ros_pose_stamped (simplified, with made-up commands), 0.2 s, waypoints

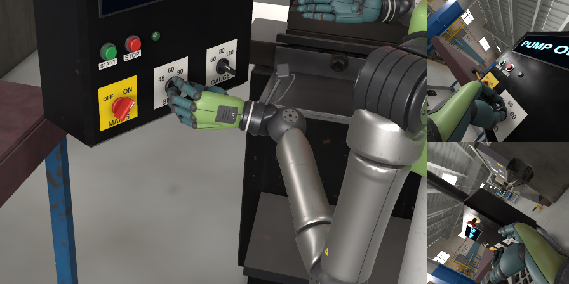R 403 -122 1190, -10 98 15, 99 10 -2, 96, tips 15 -12 123, 21 106 124, 4 106 125, -13 107 122, -28 104 102. L 518 190 1064, 100 -5 2, -4 -97 -23, 5, tips 15 -35 125, 25 -54 126, 4 -56 125, -12 -57 122, -28 -51 109. Camera -355 1070 1686, 57 -64 -52, -73 -68 4
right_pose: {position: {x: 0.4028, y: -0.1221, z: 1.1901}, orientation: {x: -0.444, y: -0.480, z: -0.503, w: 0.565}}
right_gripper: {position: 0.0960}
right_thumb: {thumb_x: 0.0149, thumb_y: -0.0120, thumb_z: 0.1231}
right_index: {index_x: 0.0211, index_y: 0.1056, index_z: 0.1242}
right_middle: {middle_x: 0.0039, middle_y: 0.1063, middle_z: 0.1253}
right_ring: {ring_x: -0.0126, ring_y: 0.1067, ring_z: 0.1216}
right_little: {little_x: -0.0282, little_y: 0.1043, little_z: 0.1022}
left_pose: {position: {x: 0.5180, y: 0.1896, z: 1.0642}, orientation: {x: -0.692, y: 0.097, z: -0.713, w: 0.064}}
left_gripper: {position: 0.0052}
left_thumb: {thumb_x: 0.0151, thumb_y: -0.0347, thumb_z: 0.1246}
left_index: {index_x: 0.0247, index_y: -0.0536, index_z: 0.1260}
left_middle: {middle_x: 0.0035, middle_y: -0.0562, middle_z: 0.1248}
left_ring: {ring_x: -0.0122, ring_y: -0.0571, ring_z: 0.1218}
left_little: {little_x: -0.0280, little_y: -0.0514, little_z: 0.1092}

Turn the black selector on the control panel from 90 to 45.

left_pose: {position: {x: 0.5187, y: 0.1925, z: 1.0662}, orientation: {x: -0.699, y: 0.002, z: -0.715, w: -0.035}}
left_gripper: {position: 0.0000}
left_thumb: {thumb_x: 0.0197, thumb_y: -0.0694, thumb_z: 0.1073}
left_index: {index_x: 0.0189, index_y: -0.0346, index_z: 0.1174}
left_middle: {middle_x: 0.0041, middle_y: -0.0486, middle_z: 0.1211}
left_ring: {ring_x: -0.0117, ring_y: -0.0515, ring_z: 0.1195}
left_little: {little_x: -0.0279, little_y: -0.0512, little_z: 0.1092}
